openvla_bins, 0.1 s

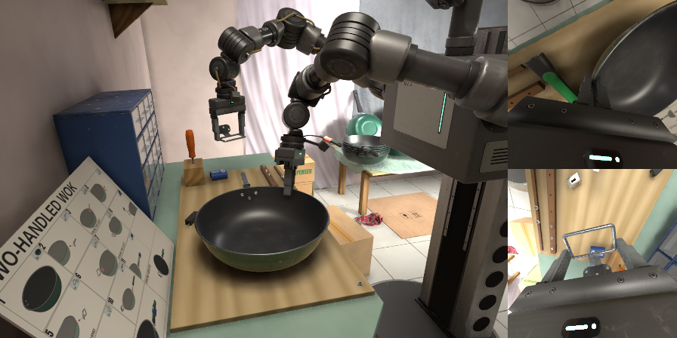R -80 -115 1032, 5 93 37, -81 25 -54, 85. L 98 61 878, -8 99 9, -42 5 -90, 7. Base. Camera 475, -5 -93 -36

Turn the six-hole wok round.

128 128 128 128 128 128 174 124 127 130 127 122 125 0 128 128 128
